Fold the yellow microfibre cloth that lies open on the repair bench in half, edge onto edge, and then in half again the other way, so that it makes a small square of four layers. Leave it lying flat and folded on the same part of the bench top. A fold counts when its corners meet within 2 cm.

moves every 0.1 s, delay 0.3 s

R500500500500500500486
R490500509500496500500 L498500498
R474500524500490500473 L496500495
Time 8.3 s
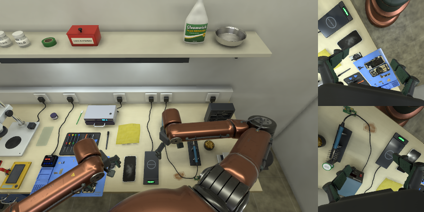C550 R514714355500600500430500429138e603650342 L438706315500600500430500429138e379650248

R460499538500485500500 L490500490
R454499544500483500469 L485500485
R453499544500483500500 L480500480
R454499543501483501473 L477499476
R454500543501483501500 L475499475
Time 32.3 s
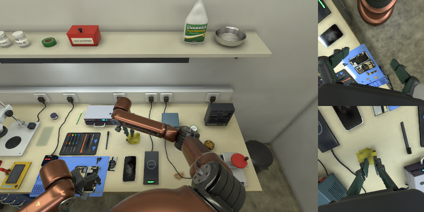C550 R456732389500600500401500512028e535683349 L419707295500600500430500429138e366649223

R506511496
R504518497500500500512
R501522498
R500522499
R499520500
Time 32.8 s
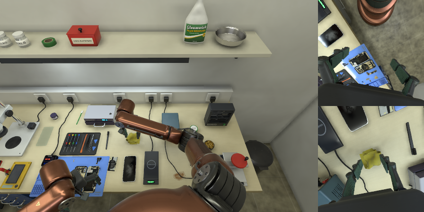C550 R459735387499600501401499512071e539685347 L419707295500600500430500429138e366649223

R499517500
R500511500
R501504500500500500490
R502502499500500500490
R503502499500500500490
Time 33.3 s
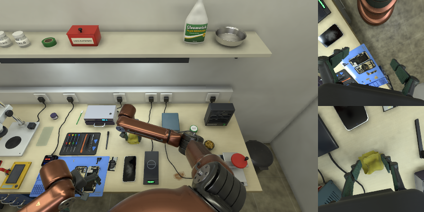C550 R459744386499600500401499512072e539687345 L419707295500600500430500429138e366649223

R504502499500500500494
R505502499
hold
hold
R501498499
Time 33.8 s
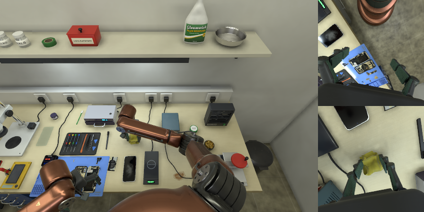C550 R460744386499600501401499512058e540687346 L419707295500600500430500429138e366649224

R501493499500500500504
R501488500
R500484500
R499481502
R497478504500500500492
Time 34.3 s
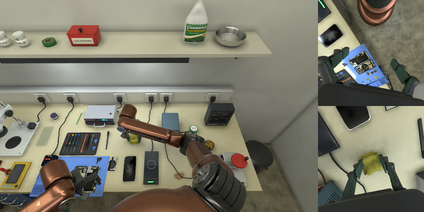C550 R461743386499600500401499512059e540687345 L419707295500600500430500429138e366649223

R497479510
R496482513499500499490
R497488511
R497493507
R499497503
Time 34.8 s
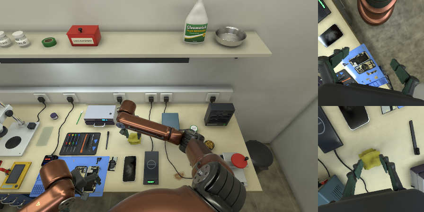C550 R460734388499600501401499512054e538684349 L419706295500600500430500429138e366649223

hold
hold
hold
R499501503500500500485
R498503506500500499470
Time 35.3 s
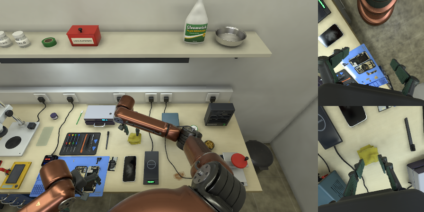C550 R459732391500600500401500512052e537682350 L419707295500600500430500429138e366649223

R496504509
R496505509500500499461
R497506509
R497509508501500499469
R497516507e495499501
R497523505e496501499
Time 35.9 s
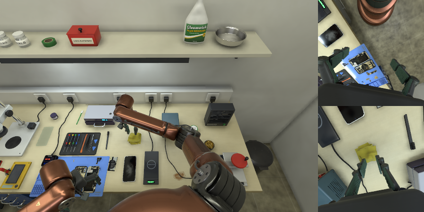C550 R458733394501600499401501512027e534681351 L419707295500600500430500429138e366649223

R500526503500500500500
R500523501500500500510
R503515500
R505506499500500500521
R507500499
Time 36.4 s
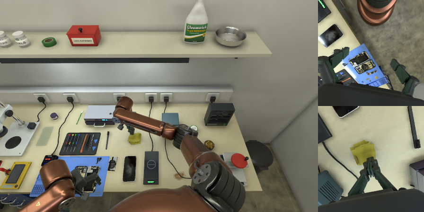C550 R457741397502600500401502512000e532681351 L419707295500600500430500429138e366649223

R508500498500500500522
R508501499
R508501499500500500515
R508501498
R508501498
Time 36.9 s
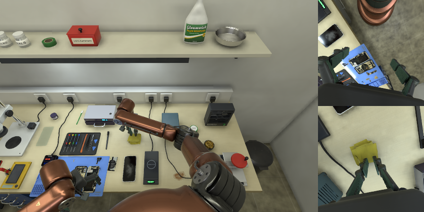C550 R459744397502600500401502512026e533682350 L419707295500600500430500429138e366649224

R506501499
hold
hold
hold
R501490500500500500504
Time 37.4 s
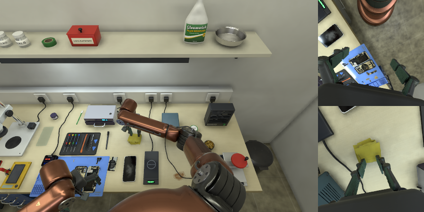C550 R462744396501600500401501512042e537683350 L419707295500600500430500429138e366649223

R501479499500500501511
R501470497
R502468494500500501518
R503467491e508491508
R503467488500500500521e514483514
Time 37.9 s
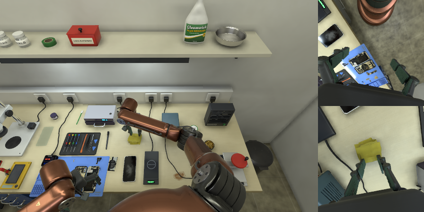C550 R462739396501600500401501512050e538682350 L419707295500600500430500429138e366649223

R504465484e518475519
R505465481499500500518e520471520
R505467482e518471519
R504472484499500500507e515473516
R502481488e510478512
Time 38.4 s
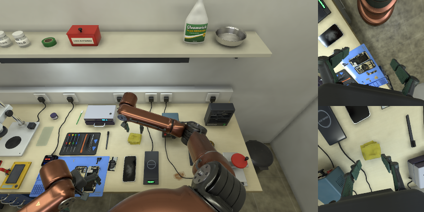C550 R463726392500600501401500512078e543677354 L419706295500600500430500429138e366649223

R501488493e506484509
Re503491505
R501498499
hold
hold
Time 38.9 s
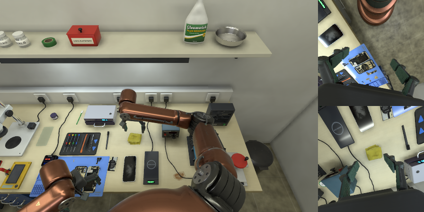C550 R465714385500600501401500512091e549665361 L419706295500600500430500429138e366649223

hold
hold
R500506499500500500484e503495502
R500512499500500500469e505492504
R500517499e506494502
R501517499500500501460
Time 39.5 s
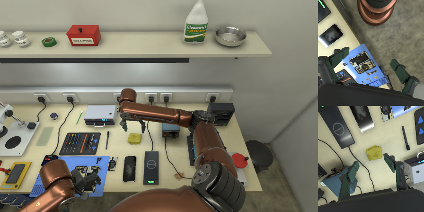C550 R465714385500600500401500512091e550665361 L419706295500600500430500429138e366649223

R501517499500500501465
R501518498500500501460
R500518499500500501468
R500518499500500501461
R501519499
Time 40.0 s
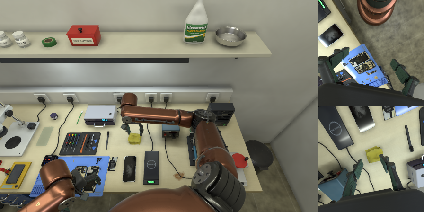C550 R465723385499600500401499512053e551664361 L419707295500600500430500429138e366649223

R501520498500500500466
R501524498
R500527499
R500528499
R499527499501500501500
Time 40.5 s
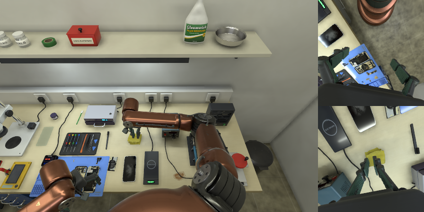C550 R465731384499600500401499512012e552667360 L419707295500600500430500429138e366649223

R498524498
R498520498501500501510
R496511500
R495503500500500500520
R494501500
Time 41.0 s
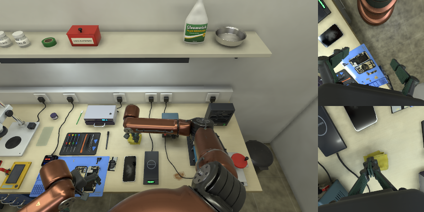C550 R465743384498600500401498512000e551672357 L419707295500600500430500429138e366649223

R493501500500500500518
R493501500
R494501500500500500515
R494501501
R494501501500500500517
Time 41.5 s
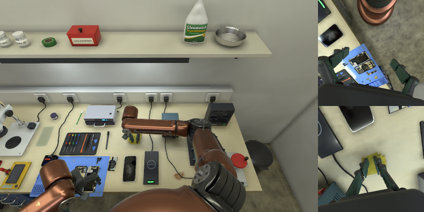C550 R462744384498600500401498512029e548674356 L419707295500600500430500429138e366649224

R493501500
R494501500
R496501500
hold
hold
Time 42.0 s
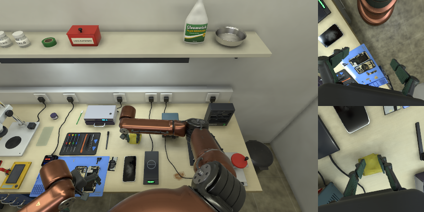C550 R459744384498600500401498512050e545674357 L419707295500600500430500429138e366649223

hold
R500491499500500499504
R500480499500500499510
R500471499
R501468496500500499513
R502468491
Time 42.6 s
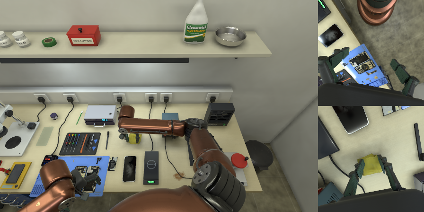C550 R458741384499600500401499512056e544673357 L419707295500600500430500429138e366649223

R503468488499500499516e505488507
R504467485
R505466482499500500516
R505466482e508484509
R505470483500500500505e508478511
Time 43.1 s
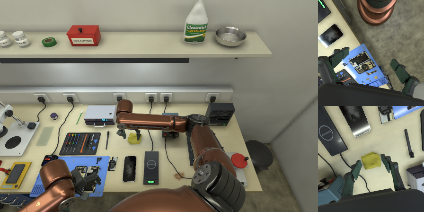C550 R459728381500600500401500512075e546669359 L419707295500600500430500429138e366649223

R504479488e505480510
R503487492
R501494496
hold
hold
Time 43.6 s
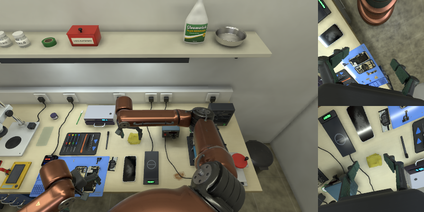C550 R461715374500600501401499512090e550661364 L419706295500600500430500429138e366649223

hold
hold
hold
hold
hold
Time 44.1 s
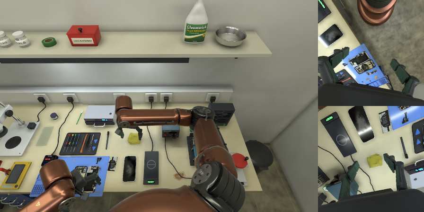C550 R461714374500600500401500512090e550661364 L419706295500600500430500429138e366649223

hold
hold
hold
hold
hold
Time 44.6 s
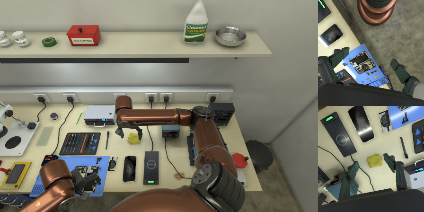C550 R461714374500600500401500512090e550661364 L419706295500600500430500429138e366649223

done
